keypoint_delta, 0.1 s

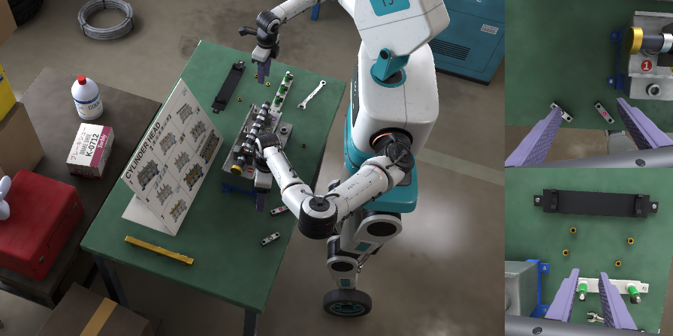R 106 1594 1474, 0 100 0, 43 0 90, 32. L 97 1567 956, -1 100 0, 15 0 99, 90. Base. Camera 2517, 3 83 56, 100 -4 0

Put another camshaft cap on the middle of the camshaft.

R500500500500500500500500500 L514527462531500492469500511 B500500500
